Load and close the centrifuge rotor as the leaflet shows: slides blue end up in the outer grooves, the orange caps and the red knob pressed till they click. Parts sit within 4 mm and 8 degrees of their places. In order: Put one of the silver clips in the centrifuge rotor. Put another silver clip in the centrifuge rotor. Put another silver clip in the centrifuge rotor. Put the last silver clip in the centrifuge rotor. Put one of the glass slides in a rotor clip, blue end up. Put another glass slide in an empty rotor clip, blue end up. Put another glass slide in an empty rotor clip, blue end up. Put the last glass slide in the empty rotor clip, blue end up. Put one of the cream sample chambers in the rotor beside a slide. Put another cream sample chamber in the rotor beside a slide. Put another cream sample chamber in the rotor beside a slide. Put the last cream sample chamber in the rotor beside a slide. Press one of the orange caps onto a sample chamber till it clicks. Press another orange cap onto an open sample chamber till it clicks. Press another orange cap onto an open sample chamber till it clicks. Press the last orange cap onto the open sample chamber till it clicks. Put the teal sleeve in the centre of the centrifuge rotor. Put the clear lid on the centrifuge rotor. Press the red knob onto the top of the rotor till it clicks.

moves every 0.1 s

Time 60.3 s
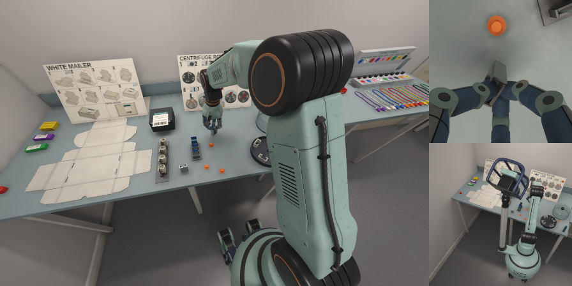C553 R497629374500600500426500567000t500489646i506504646m494504646e528525304 E483553

R561481485499497499500
R565488483498497499500
R568494483498497498500
R567498483498497497500
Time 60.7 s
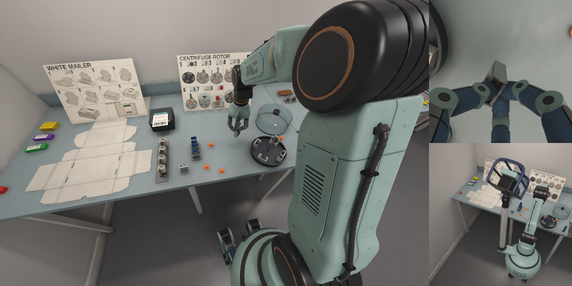C553 R529623366502600498423503563000t500489646i506504646m494504646e539516295 E483553

R561501484
R553505486499498498500
R538508490
R524509495
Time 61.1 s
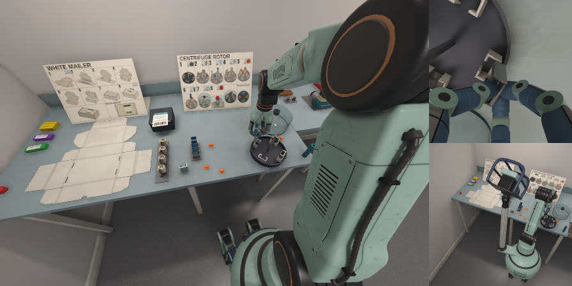C553 R549625361503600497421504562000t500489646i506504646m494504646e545514291 E483553

R511506498
hold
R500500500
hold
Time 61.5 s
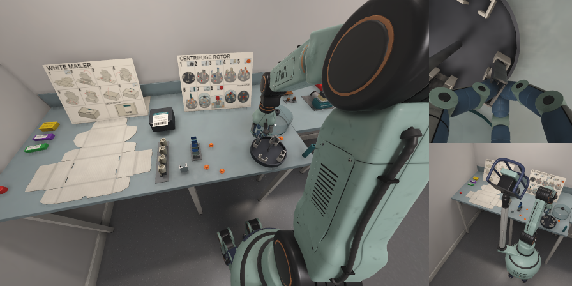C553 R550626360504600497421505562000t500489646i506504646m494504646e546514291 E483553

R500501500
R500502501499500501500
R501504503499501503500
R501505503500501503500
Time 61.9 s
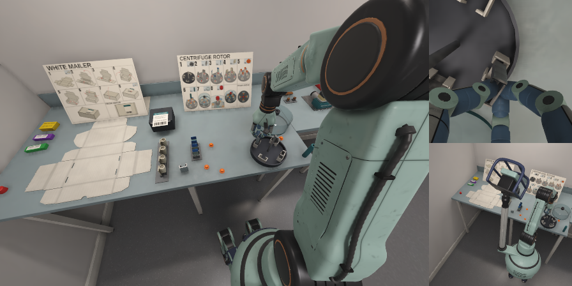C553 R551628361501600496422503562000t500489646i506504646m494504646e546514293 E483553

R500506502500501502500
R500506500
R500505500
R500505499
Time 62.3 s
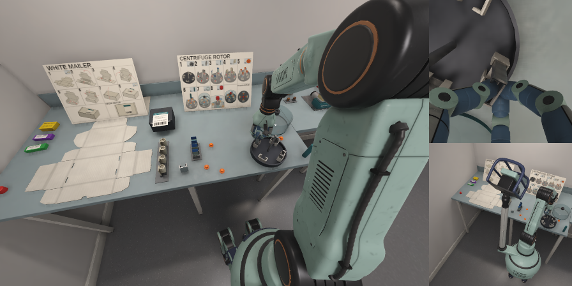C553 R551630361500600496422503563000t500489646i506504646m494504646e547515294 E483553

R500506500
R500506500
R500505500
R500505500
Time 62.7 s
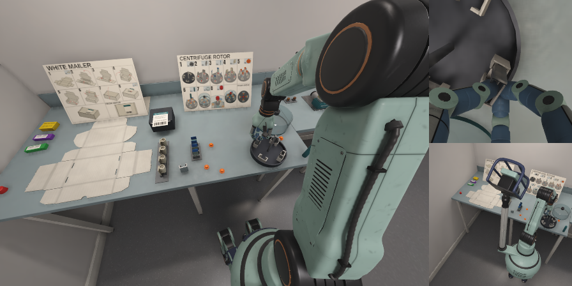C553 R551633361500600496422503563000t500489646i506504646m494504646e547516295 E483553

R500506500
R500506500
R500504500
R500502500
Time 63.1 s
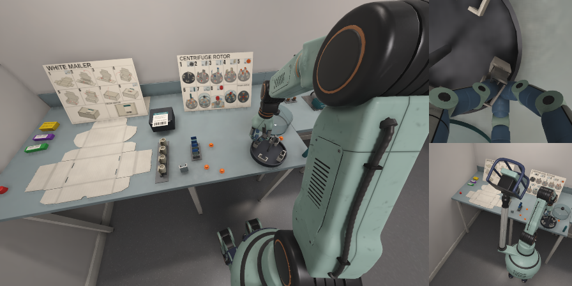C553 R551635361500600496422503563000t500489646i506504646m494504646e547517297 E483553

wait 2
Rt500507497i491495495m508495495
Rt500501499i498499499m501499499
Rt500498500i501501500m498501500
Rt500496500i503502500m497502500
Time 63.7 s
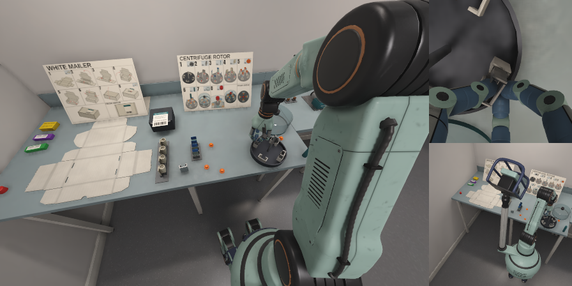C553 R551635361500600496422503563004t500487647i507505647m492505646e547517297 E483553

Rt500493500i509505500m493504500
Rt500490500i511506500m491505500
Rt500495500i509504500m492504500
hold
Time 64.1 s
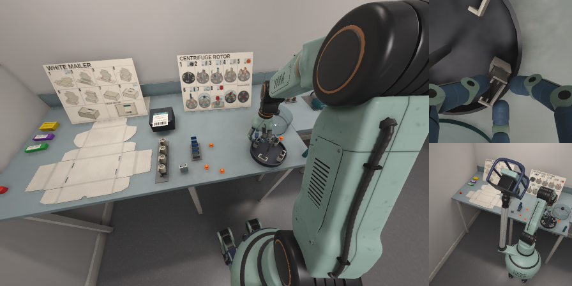C553 R551635361500600496422503563024t500479647i517510647m484510646e547517297 E483553

hold
hold
R500495500
R500485500
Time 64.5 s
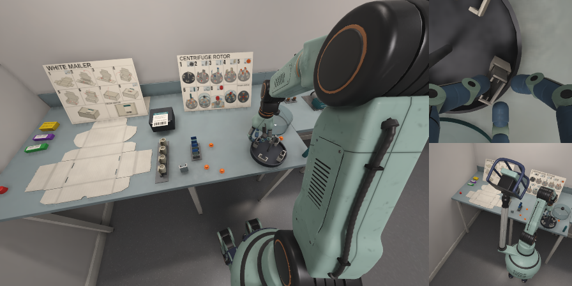C553 R551633361500600496422503563025t500479647i518510647m483510646e547517296 E483553

R493477497500494500500
R477478489500480500500
R462483483501468500500
R454490480501461500500
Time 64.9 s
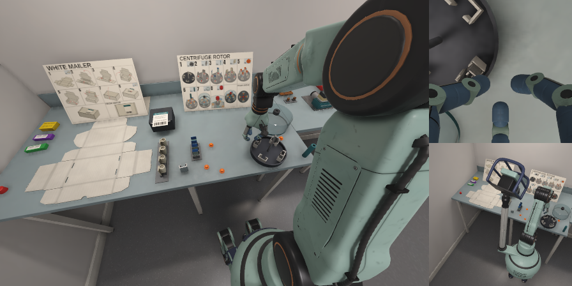C553 R539625356501600497406502533025t500479647i518510647m483510646e544512288 E483553

R450494478500457500500
R450497478500457500500
R451498478500458501500
R451499478500458501500
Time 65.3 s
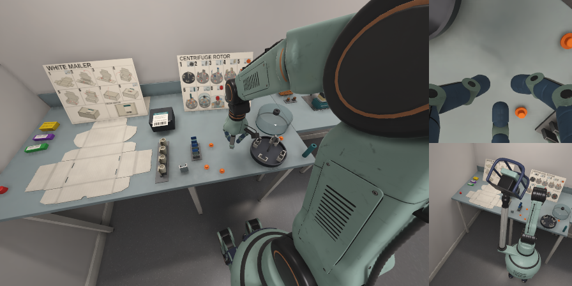C553 R517623346503600499405502468025t500479647i518510647m483510646e540510281 E483553

R450500478500457501500
R451500478500457501500
R451501478499458502500
R452501478499458502500
